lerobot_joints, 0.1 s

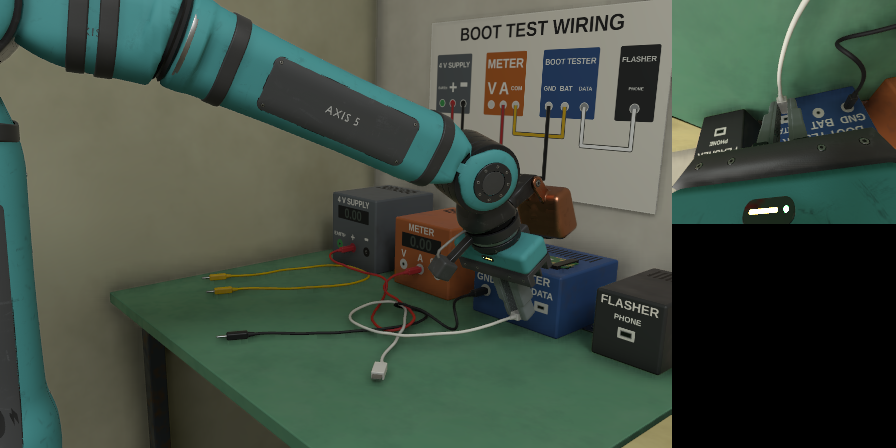R joints -1 -5 118 12 39 -22, 685 38 50, 47 14 -87, -27 96 0, 11. Camera 153 -617 344, 36 91 -22, 93 -37 0
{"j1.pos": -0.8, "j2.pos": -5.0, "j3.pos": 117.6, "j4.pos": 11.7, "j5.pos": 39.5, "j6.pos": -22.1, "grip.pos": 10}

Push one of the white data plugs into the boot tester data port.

{"j1.pos": -0.7, "j2.pos": -4.7, "j3.pos": 117.4, "j4.pos": 11.7, "j5.pos": 39.5, "j6.pos": -22.1, "grip.pos": 0}
